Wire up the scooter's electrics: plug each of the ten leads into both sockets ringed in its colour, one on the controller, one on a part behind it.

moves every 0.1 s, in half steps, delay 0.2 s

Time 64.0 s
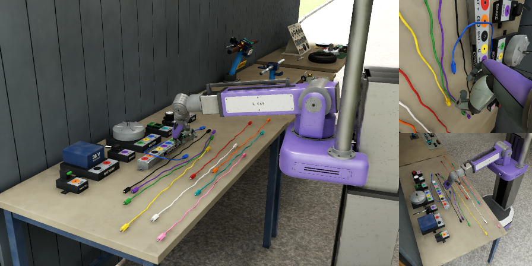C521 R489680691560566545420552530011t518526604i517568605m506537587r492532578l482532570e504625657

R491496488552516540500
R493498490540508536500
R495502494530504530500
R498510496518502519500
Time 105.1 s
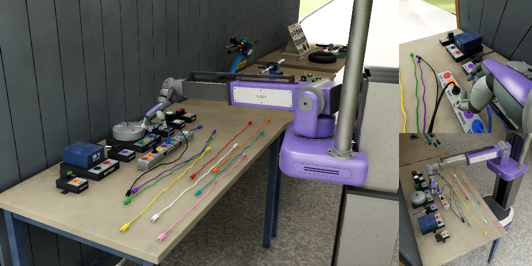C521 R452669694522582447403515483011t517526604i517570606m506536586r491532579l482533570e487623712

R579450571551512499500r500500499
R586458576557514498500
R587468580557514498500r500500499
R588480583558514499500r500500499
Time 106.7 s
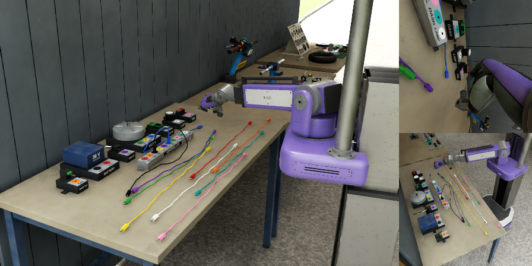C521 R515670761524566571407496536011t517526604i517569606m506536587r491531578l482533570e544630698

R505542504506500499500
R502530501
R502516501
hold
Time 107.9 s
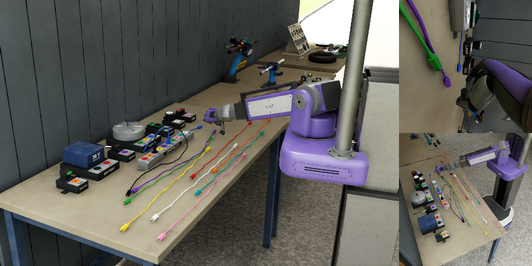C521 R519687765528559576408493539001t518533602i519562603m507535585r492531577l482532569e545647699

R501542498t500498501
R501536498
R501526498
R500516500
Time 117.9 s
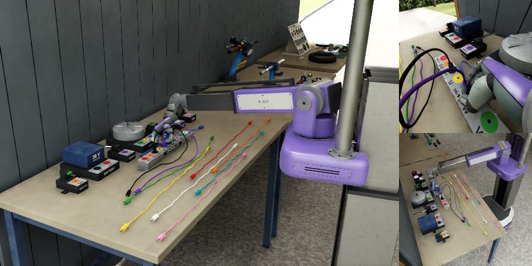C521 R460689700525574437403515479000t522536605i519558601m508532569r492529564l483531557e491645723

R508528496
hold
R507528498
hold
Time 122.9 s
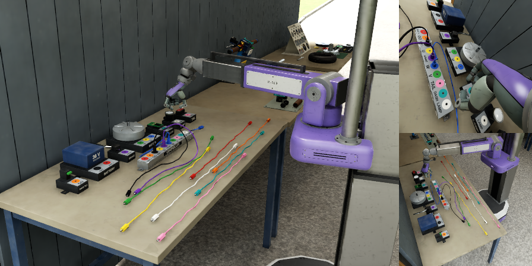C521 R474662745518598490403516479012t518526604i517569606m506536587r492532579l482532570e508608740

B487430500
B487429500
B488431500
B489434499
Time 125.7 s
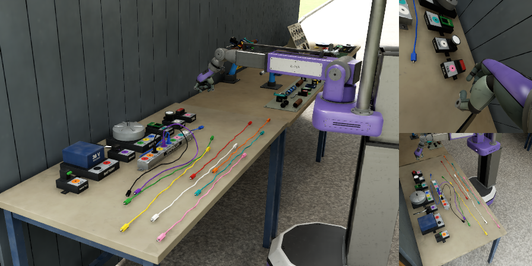C521 R506661817510596525401511494012t518526604i517569606m506536587r492532579l482532570e549607798

R478498460559486522500
R477500457559480522500
R480502457555476524500
R483502457552470525500
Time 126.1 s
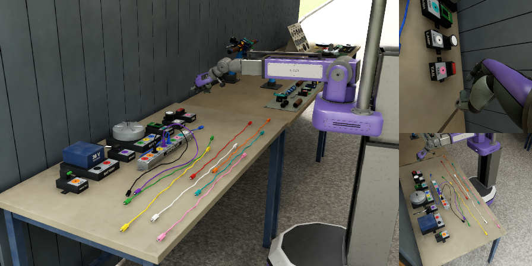C521 R500660810493579561401499490012t518526604i517569606m506536587r492532579l482532570e553614777

R486502459545468524500
R490502467531474519500
R496504479519482512500
R497504485512488507500
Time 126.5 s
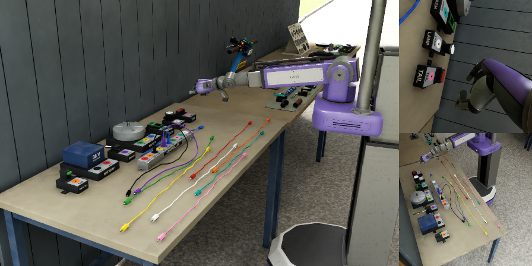C521 R496659802466551579406489467012t518526604i517569606m506536587r492532579l482532570e560627764

R497500490511490509500
R497500488510488507500
R498504486511486506500
R497504480512480507500
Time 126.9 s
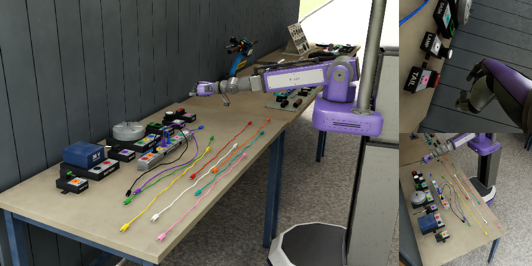C521 R495659799456541580410486458012t518526604i517569606m506536587r492532579l482532570e563632763

R498504470519468512500
R500510457523456515500
R503512450526448515500
R506514449521444511500
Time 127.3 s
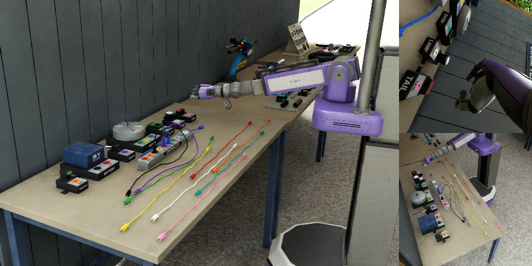C521 R493660793439528574421487440012t518526604i517569606m506536587r492532579l482532570e566637763

R509514446520440507500
R511516446516436505500
R517518445516434499500
R520518445512432494500
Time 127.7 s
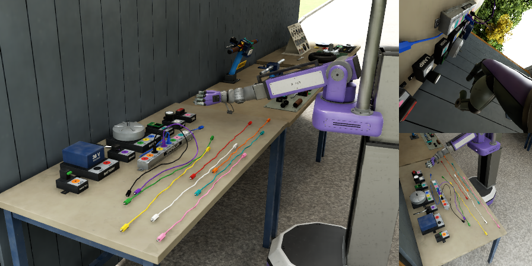C521 R494662781413512547452493412012t518526604i517569606m506536587r492532579l482532570e571645769

R521518443511426489500
R523520444509422482500
R524520445508420476500
R525520444509420472500
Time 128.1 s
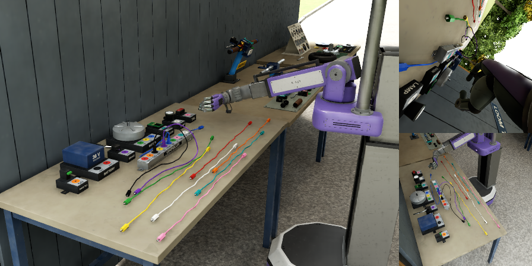C521 R498667767401515501500503400012t518526604i517569606m506536587r492532579l482532570e568647780

R524516445510428470500
R523516450509436469500
R524514455509444472500
R522514459509452472500
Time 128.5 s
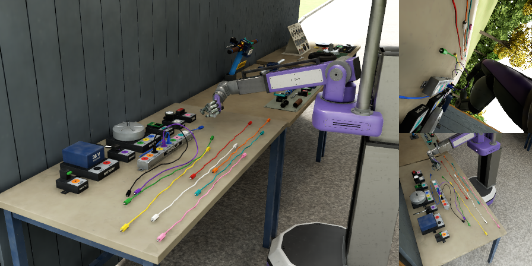C521 R505672754419535454551504414012t518526604i517569606m506536587r492532579l482532570e553643788

R521510463510460475500
R518510471507468480500
R515510474507474485500
R513512480504482488500
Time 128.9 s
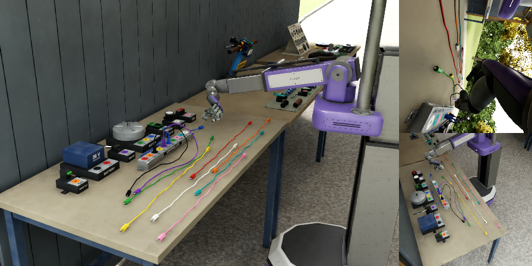C521 R511676745445553435576497435012t518526604i517569606m506536587r492532579l482532570e539641784

R510516487503488492500
R509520495
R505516496
R503508500
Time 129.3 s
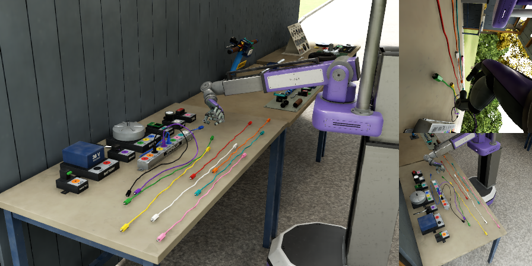C521 R514680742458558431582493444012t518526604i517569606m506536587r492532579l482532570e533643780

hold
hold
R502508501t499501500i500498500
R502520501500502500500t499503500
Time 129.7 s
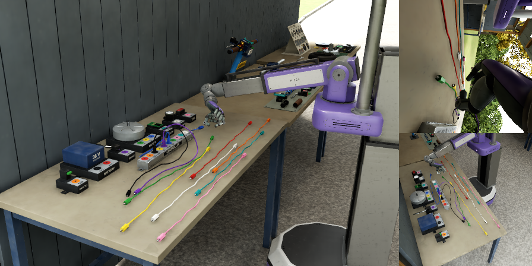C521 R514682741458558431583493444012t518526604i517569606m506536587r492532579l482532570e533645780

R502532504500504500500t500506498i501494497m500499498r500499498l501500499
R504540505501504498500t500501499i500498499m500501500r500500499l500500501
R504544505501504498500t500500499i500498499m500500501l500500501
R503544502t501506498i502492497m500499498r500499497l501499498
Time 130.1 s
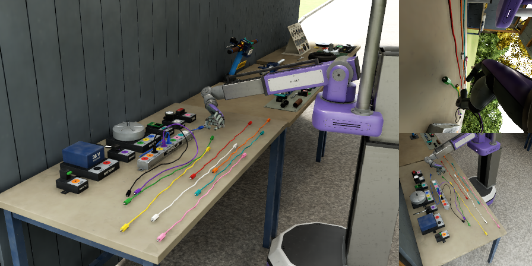C521 R514687742457558431582493443006t517530603i518565604m506536586r492531578l482532570e533648780

R502540501500502500500t500499501i500500501m500500501r499500500l500500501
R502536501t500499501m500501501l500500501
R502526501r500500501
R502514501
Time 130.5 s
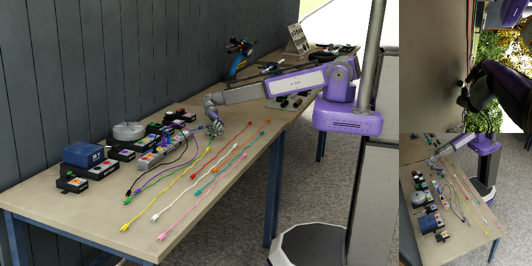C521 R514697742456559432581493441003t518531603i519562604m506536586r491531578l482532570e534656781

Rt501500501
R501504498
R501504498t503499502
Ri500501500
Rt503501501i500498499
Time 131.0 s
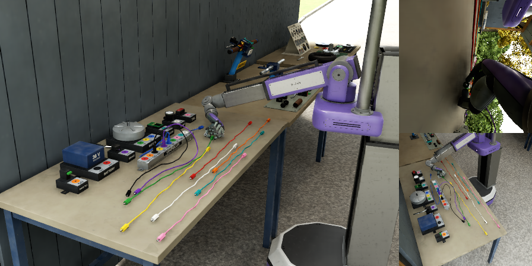C521 R514699743456559433580493441005t515531603i518565605m506537587r491531578l482532571e534659781

Rt503504501i501495499
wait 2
R500504500t502500500i500499499
Rt503502499i501496498m500499497r500500497l501500498
Rt503505498i502493497m500498496r500499496l502499496
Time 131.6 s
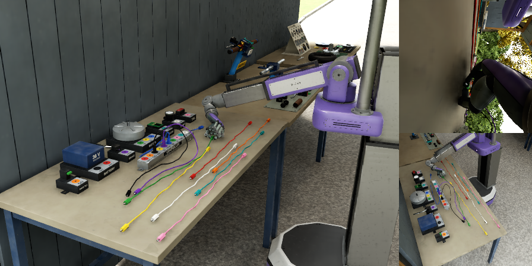C521 R514699742456559433580493441002t515533604i518563605m506537587r491531578l482532571e534659781

Rt503506498i502492497m500498496r500499496
Rt502506498i501492496m500498496r500499496l502499496
Rm500498496r500499496l502500496
R499502502m500498496r500499496l501499496
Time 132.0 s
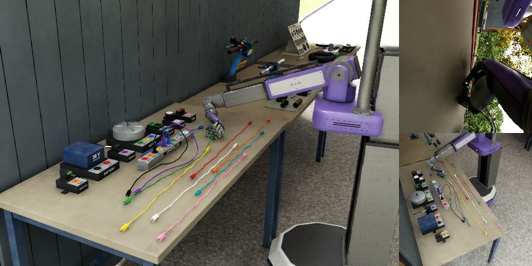C521 R514699742456559432581493441000t516534602i519563604m506535584r492530575l483531567e534659781

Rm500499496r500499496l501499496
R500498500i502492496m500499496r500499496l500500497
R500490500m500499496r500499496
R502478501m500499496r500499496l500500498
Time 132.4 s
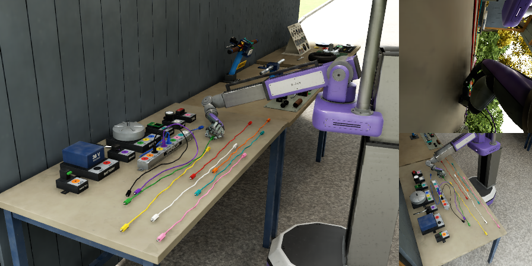C521 R514699742456559432581493441000t516535602i518562604m507533579r492529571l484530562e534659781

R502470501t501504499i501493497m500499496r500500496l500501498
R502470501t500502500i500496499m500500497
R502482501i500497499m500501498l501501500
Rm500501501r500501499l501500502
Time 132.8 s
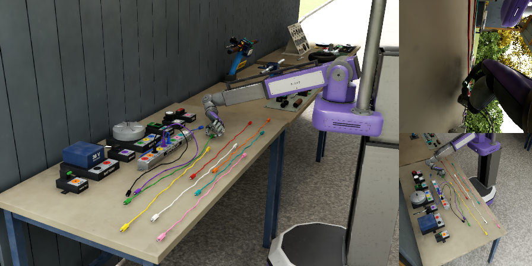C521 R514696743456559433580493441000t517535603i519561604m507532574r492528567l483530558e534656781

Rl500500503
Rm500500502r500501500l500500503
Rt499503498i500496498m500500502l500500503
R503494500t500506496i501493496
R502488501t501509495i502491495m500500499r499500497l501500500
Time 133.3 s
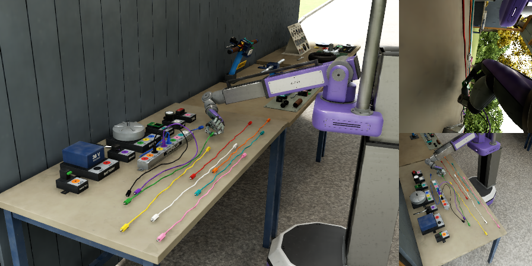C521 R514693743456559432580493441000t517535604i519561604m507533573r492529567l483531559e534654781

R500478500499502502500m500500497l501500498
R498474499498506503500t501510495i502490495r500500496
R497476498494514508500t500510495m500500497l501500499
R494482495491524511500
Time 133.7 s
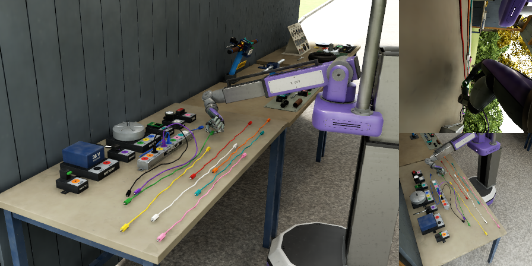C521 R514691743455559432580493441000t517535603i519560604m507532573r492529566l483531559e534653781

R489486491488536516500l501500500
R485488491483548519500t501511493i501490494
R480486490481558521500t501513492i501488493
R475486486479566521500t502515490i502486491
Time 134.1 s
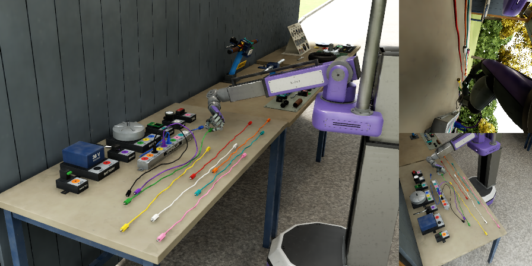C521 R512687742441551438570494429000t517536604i520560604m507532570r492529564l483531557e542651781

R471482482475572519500t502517489i503484490
R467480480473578515500t503519487i504483488
R465478480474580508500t502521486i504481486
R465480480474578500500
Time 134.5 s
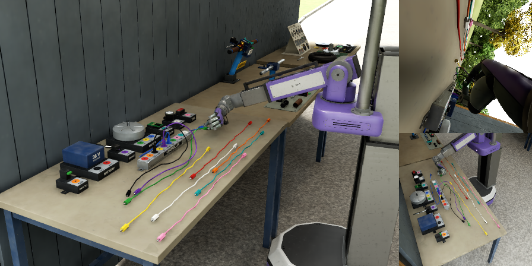C521 R505684739413534465534489406000t517536604i519559604m507532570r492529564l483531557e558656773

R463480479470574492500
R464480478467568487500t503520485
R464480478465564480500
R463478479463560476500
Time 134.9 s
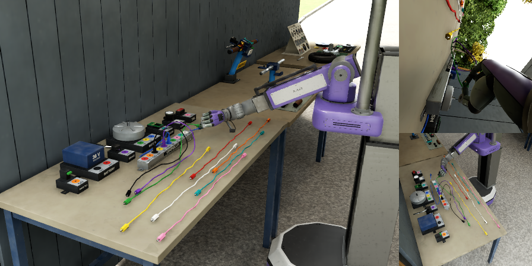C521 R497679737406532510480470407000t517536604i519559604m507532570r492529564l483531557e569656752

R461478478459554471500
R463480479457548467500
R470484480460538470500
R481488485473524479500
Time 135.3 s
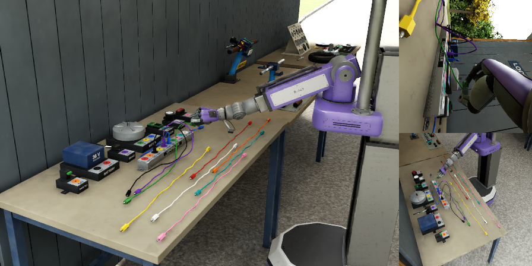C521 R489676733423553536439456434000t518536604i519559604m507532570r492529564l483531557e566648734

R491492495486510492500t501519486i503483488r499499498
Rt500514490i502487492m500500499l500500499
Rt499510493i501491495r500499497l500501498
R500496503500500500500t500509493r500500498l501501499
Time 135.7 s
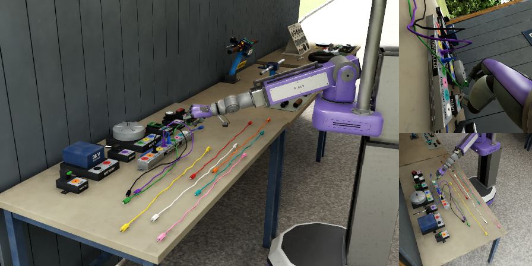C521 R485675730441572536421457457000t518537604i519559604m507532570r492529564l483531557e560640726

Ri500491495r500500499l501500501
hold
R503498502
R506498505500502497500
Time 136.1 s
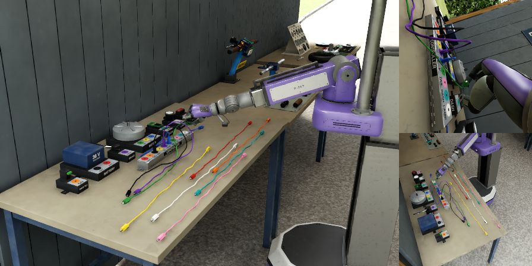C521 R485675730441572536421457457000t516537604i519560604m507532569r492529562l483531555e560640726

R506498505
R505498504501502498500
hold
hold
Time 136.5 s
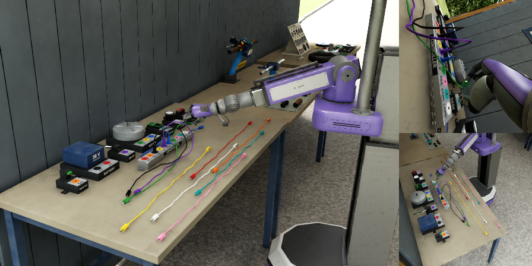C521 R486675731442573537420457458000t516536604i520560604m507532569r492528563l483531556e560640726

hold
R502498501497502500500
R503498502494504498500
R505498504488508499500
R506496505484510498500
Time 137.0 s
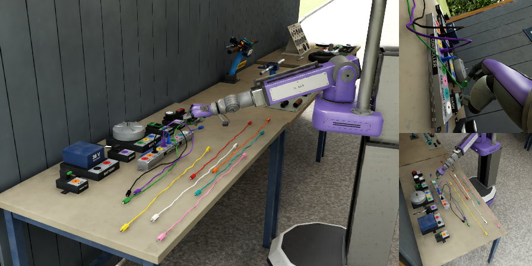C521 R486675731443573537420458458000t516536604i520560604m507532569r492528563l483531556e560640726

R508496506478516496500
R510496507471520495500
R511496509465524496500
R513496510461530495500
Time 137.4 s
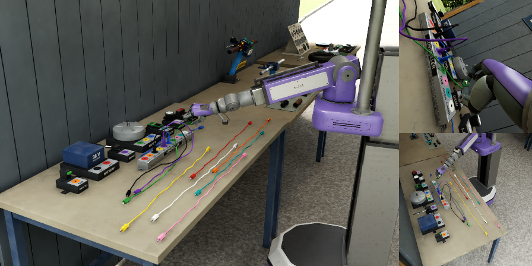C521 R487675731447579532416456469000t516536604i520560604m507532569r492528563l483531556e560638726

R514496511453536492500
R516496512449540491500
R519498512442544491500
R519500512437550490500
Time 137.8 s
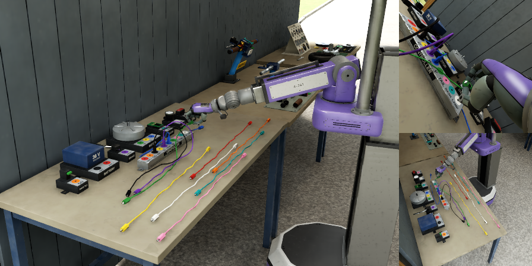C521 R489675732457588519410456501000t516536603i520560604m507532569r492528563l483531556e561635726

R520500513434554487500
R521500511434556487500t502512492i501489494r499501500
R521500511435558486500t502514490i501487492
R520500513437558487500t502516489i501485491
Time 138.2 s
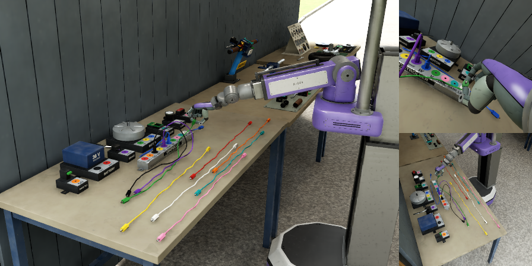C521 R493675734466594491416475548000t516537603i520560604m507532569r492528563l483531556e560630727

R520502513438558485500t503518487i501483489r500500499
R521504511439558484500t503519486i500482488
R520504510439560481500t504520484i502481487
R519506512440560479500
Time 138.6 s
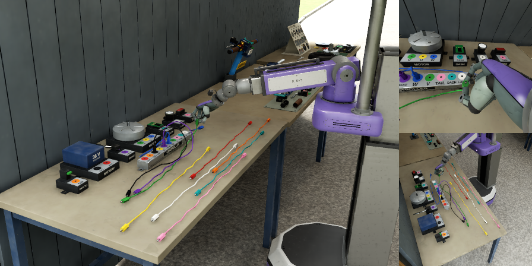C521 R498676735466586462444514582000t516537604i521560604m507532569r492529564l483531556e558626731

R519506512443560476500
R520508513444560475500
R520508510445558473500
R520510510446558469500
